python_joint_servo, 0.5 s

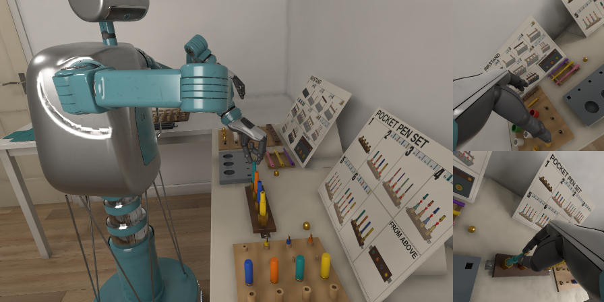R joints 100 26 -107 118 -127 95 -56, 471 -114 109, 0 0 -100, 87 -49 0, 2, tips 16 35 124, 17 57 126, 6 45 62. L joints 51 48 -23 144 52 -115 56, 409 238 225, 0 0 -100, -100 0 0, 96, tips 15 12 123, 21 -106 124, 4 -106 125. Torso joints 286. Base. Camera 388 -909 492, 0 92 -40, 100 -3 -7
right.servo_j([1.753, 0.448, -1.867, 2.051, -2.210, 1.663, -0.969])
right.gripper.move(0.002)
right.move_thumb(0.016, 0.035, 0.124)
right.move_index(0.017, 0.057, 0.126)
right.move_middle(0.006, 0.045, 0.062)
left.servo_j([0.894, 0.833, -0.405, 2.505, 0.912, -2.006, 0.978])
left.gripper.move(0.096)
left.move_thumb(0.015, 0.012, 0.123)
left.move_index(0.021, -0.106, 0.124)
left.move_middle(0.004, -0.106, 0.125)
torso.move(0.286)
base.move(0.000, 0.000, 0.000)

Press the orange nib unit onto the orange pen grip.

right.servo_j([1.801, 0.462, -1.827, 2.070, -2.151, 1.689, -0.996])
right.gripper.move(0.010)
right.move_thumb(0.016, 0.030, 0.124)
right.move_index(0.016, 0.064, 0.126)
right.move_middle(0.006, 0.044, 0.070)
